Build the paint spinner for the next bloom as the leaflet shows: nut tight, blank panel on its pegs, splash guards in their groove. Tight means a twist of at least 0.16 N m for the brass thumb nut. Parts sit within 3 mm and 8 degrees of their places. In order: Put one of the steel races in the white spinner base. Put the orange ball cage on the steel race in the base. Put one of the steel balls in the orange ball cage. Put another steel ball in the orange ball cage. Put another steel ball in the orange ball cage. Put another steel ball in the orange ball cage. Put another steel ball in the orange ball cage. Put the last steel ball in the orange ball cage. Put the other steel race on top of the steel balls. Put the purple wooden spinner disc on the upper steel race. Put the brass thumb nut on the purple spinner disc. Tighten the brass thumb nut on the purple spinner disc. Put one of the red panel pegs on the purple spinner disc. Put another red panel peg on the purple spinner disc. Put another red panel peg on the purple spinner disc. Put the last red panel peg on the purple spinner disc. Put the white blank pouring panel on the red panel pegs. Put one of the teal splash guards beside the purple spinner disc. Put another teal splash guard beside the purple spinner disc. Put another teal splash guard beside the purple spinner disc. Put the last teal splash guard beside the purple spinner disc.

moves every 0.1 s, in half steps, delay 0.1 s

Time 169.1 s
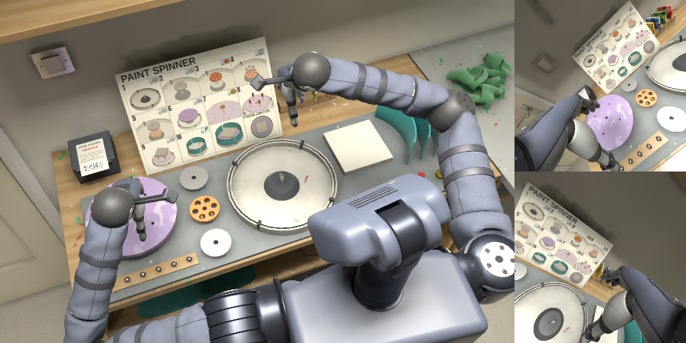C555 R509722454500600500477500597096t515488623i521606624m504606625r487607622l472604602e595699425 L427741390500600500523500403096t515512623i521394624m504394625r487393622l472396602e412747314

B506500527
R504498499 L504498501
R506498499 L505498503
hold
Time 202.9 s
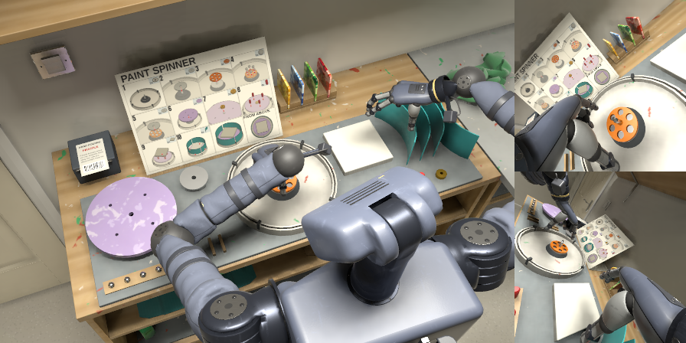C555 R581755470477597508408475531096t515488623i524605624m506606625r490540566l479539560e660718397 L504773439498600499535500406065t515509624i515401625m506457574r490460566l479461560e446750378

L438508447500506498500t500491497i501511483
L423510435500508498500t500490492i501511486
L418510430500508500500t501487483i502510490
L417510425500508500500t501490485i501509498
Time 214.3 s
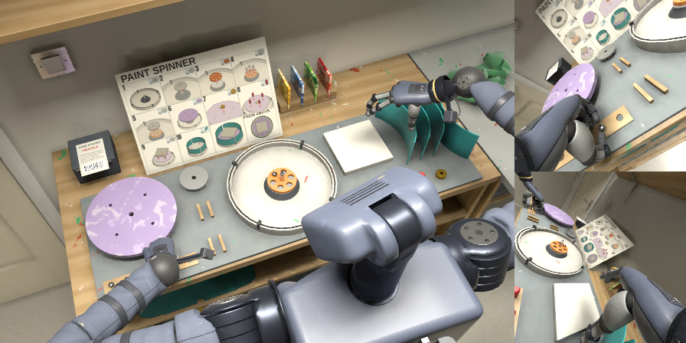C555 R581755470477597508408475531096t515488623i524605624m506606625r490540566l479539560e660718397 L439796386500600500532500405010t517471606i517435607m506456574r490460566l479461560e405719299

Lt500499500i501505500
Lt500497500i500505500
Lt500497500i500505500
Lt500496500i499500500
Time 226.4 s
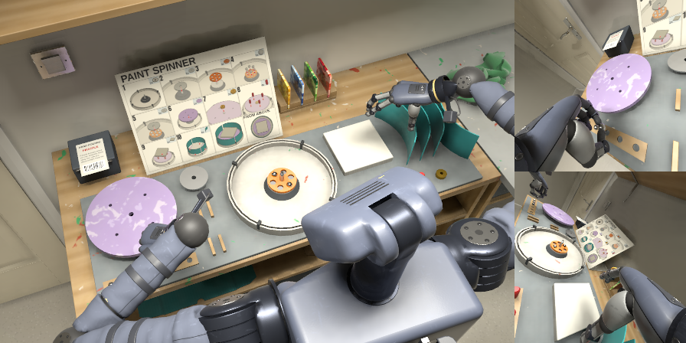C555 R581755470477597508408475531096t515488623i524605624m506606625r490540566l479539560e660718397 L440776389499600500592501461003t518467606i518441608m507456563r490458557l478459552e409742322

L556492540502506500500t500497498r500499499e495444593
L562494543502506500500t500496498i501505497e505442602
L569494549500506502500t500495497i501506496r500499500e517450611
L578494555500508502500t500494497i501507496e534452619
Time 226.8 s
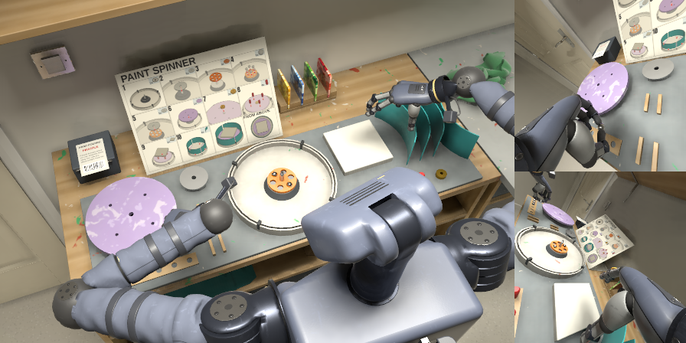C555 R581755470477597508408475531096t515488623i524605624m506606625r490540566l479539560e660718397 L451775397498600501591502458003t518467606i518441608m507456563r490458556l478458551e408733338

L585492559501508502500e547458618
L586492561501508502500e557468610
L588494562502508500500e565468601
L588494562502510500500e570452594
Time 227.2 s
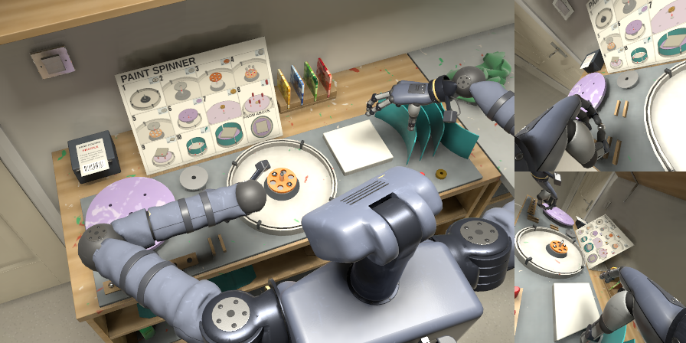C555 R581755470477597508408475531096t515488623i524605624m506606625r490540566l479539560e660718397 L471774412496600502588505452003t518467606i518441608m507456563r490457556l478458551e422723368

L588492562501510502500e576440587
L589492560501508502500e586430582
L589492560502508500500e589428568
Re500498500 L586492561502508500500e596430557
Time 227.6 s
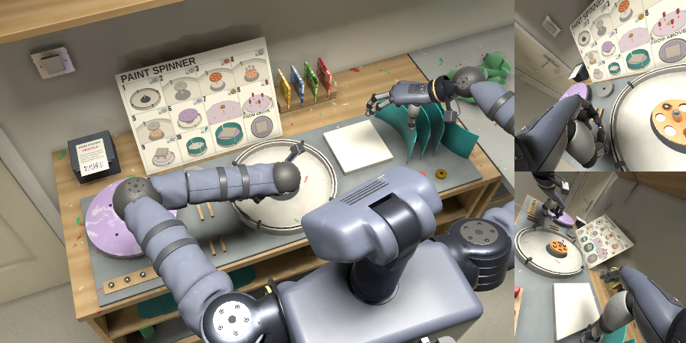C555 R581756470477597508408475531096t515488623i524605624m506606625r490540566l479539560e660718397 L490772425494600503584507447003t518467606i518441608m507456563r490457556l478458551e440709386

L581496558502508500500e592446546
L571508549502508500500e578478535
L553528537500506500500
L532548522500504500500
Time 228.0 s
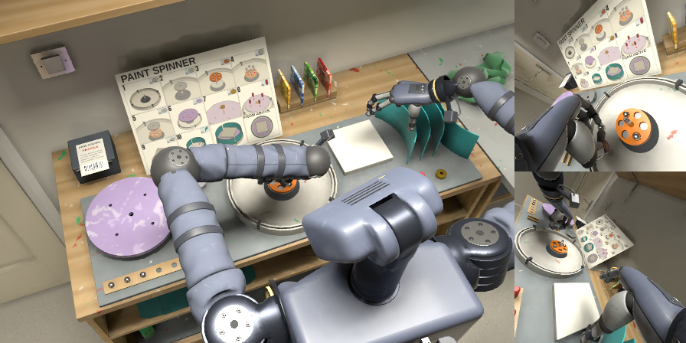C555 R581756470477597508408475531096t515488623i524605624m506606625r490540566l479539560e660718397 L506774436494600504581508442003t518467606i518441608m507456563r490457556l478458551e457703394

L512558509
L504554501t500495498i501506497
L500542500m500499499
L500526500t500498499i501503498
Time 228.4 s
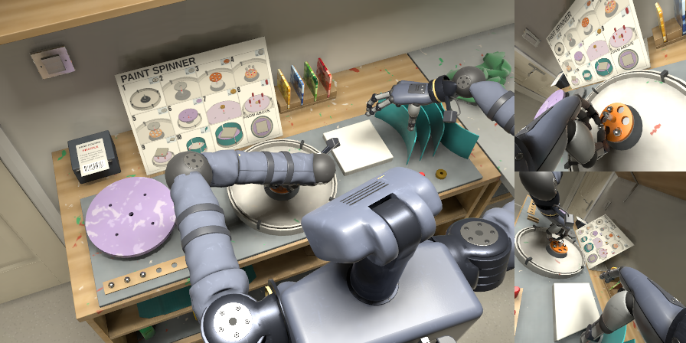C555 R581755470477597508408475531096t515488623i524605624m506606625r490540566l479539560e660718397 L507784437493600504581508442003t518467607i518441608m507455563r490457556l478458551e460709395

Re500498500 L500514500m500500501r500500501l500500501e498518500
L500506498m500501503
L499502498r500501502l501501502
hold
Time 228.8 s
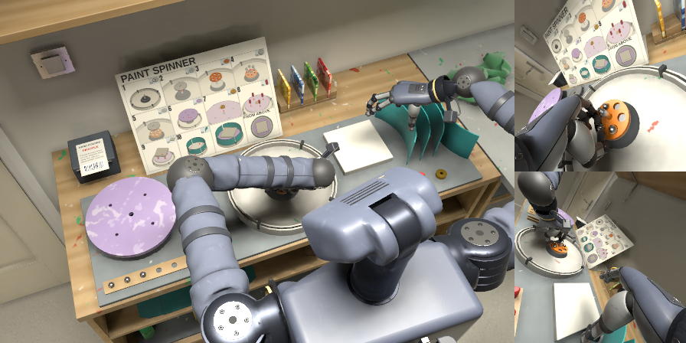C555 R581755470477597508408475531096t515488623i524605624m506606625r490540566l479539560e660717397 L507787437494600504581508442004t518467607i519441608m507456565r490458557l478458552e460713395

hold
Lt500499499i500502499
L500498500t500499500i500501500r500499499l500499499
Lt500502500i500499500
L500498500t500503500i500497500
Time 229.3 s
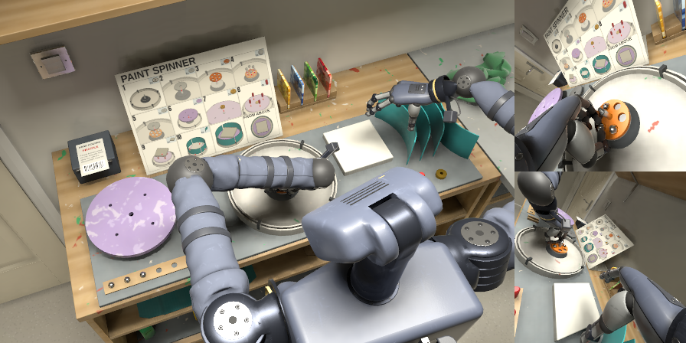C555 R581755470477597508408475531096t515488623i524605624m506606625r490540566l479539560e660717397 L507787437494600504581508442004t518467607i518441608m507456565r490458558l479459553e460713395

Lt500506500i500493500m500500501r500501501l500501501
Lt500507500i499490500m500501505r500502503l500502503
Lm500500506r500501503l500501502
Li499496500m500500506l501502503
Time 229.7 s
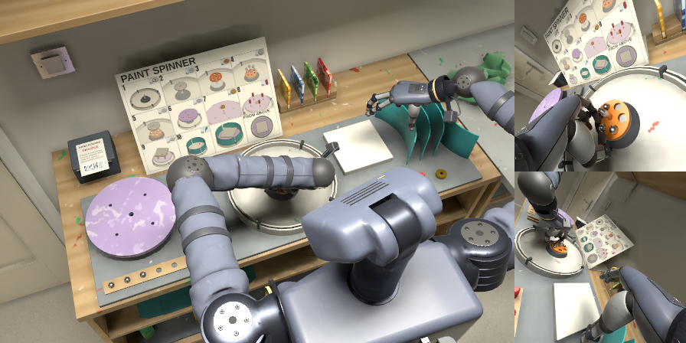C555 R581755470477597508408475531096t515488623i524605624m506606625r490540566l479539560e660717397 L507787437494600504581508442012t518473607i518435608m507456567r490459559l478459553e460713395

L500496500m500500504r500500502l501502503
L500486500
L496472499m500500502r500500502l500500502
L489452493499500498500r500500502
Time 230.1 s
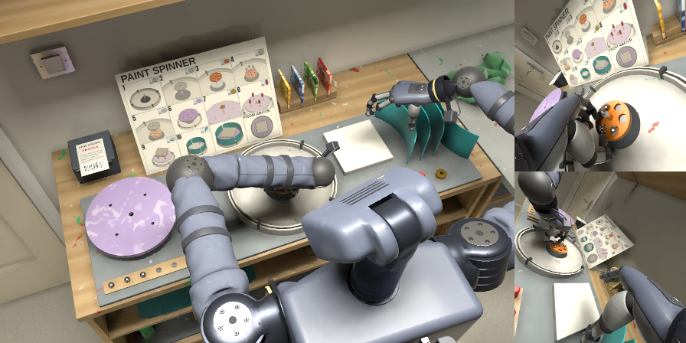C555 R581755470477597508408475531096t515488623i524605624m506606625r490540566l479539560e660717397 L507785437494600505581508442017t518475607i517431608m507456573r490459562l479462557e459711395

L477440484l500500501
L453452471499500498500r500500502l500500501e448466478
L432476456499498498500r500500502l500500501e430472467
L419494444499498498500
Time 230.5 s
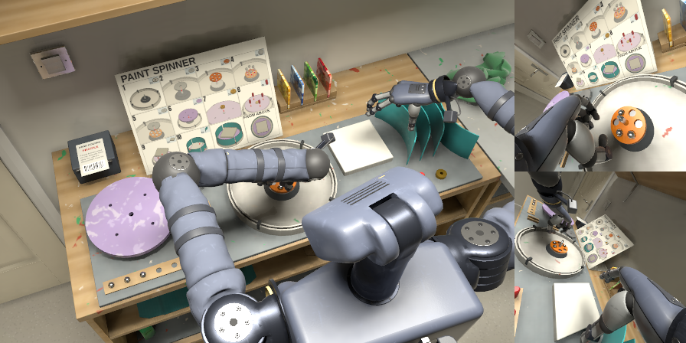C555 R581755470477597508408475531096t515488623i524605624m506606625r490540566l479539560e660717397 L502775434495600504581506442017t518475607i517431608m507456574r490459564l479462558e452706392

L411504440
L407508439496498499500r500501501
L409508440e419494434
L409508440498498500500e419494424
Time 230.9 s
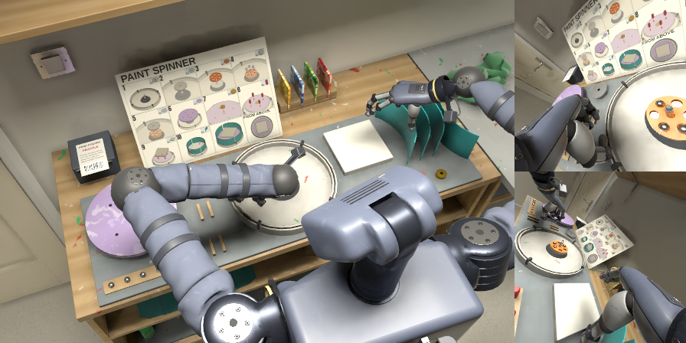C555 R581755470477597508408475531096t515488623i524605624m506606625r490540566l479539560e660717397 L484775422497600503582504443017t518475607i517431608m507456574r490459565l478461559e434704381

L409508440499498498500e423494414
L409506440
L409506440498498500500
L409508440498498500500
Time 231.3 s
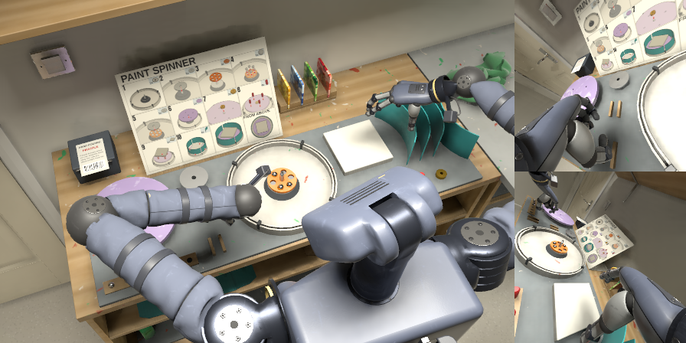C555 R581755470477597508408475531096t515488623i524605624m506606625r490540566l479539560e660717397 L465777409498600502582503443017t518475607i517431608m507456574r490460566l478461559e417703362

L411508440e445504376
L412508438498498500500e455506368
L411508440
L409508440499498498500
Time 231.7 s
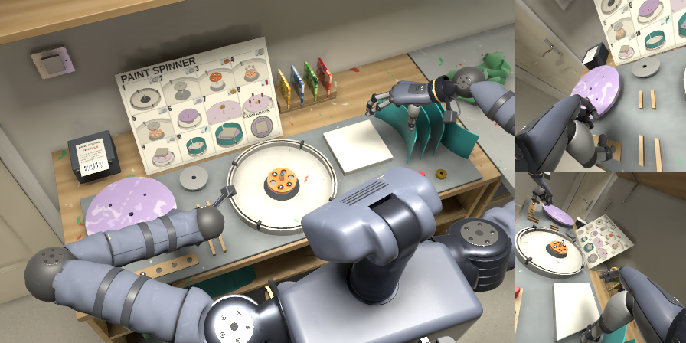C555 R581755470477597508408475531096t515488623i524605624m506606625r490540566l479539560e660717397 L445779396499600501583502444017t518475607i517431608m507456574r490460566l478461559e405705336

L409510440
L419520444500498500500
L431532453500498500500
L453542471
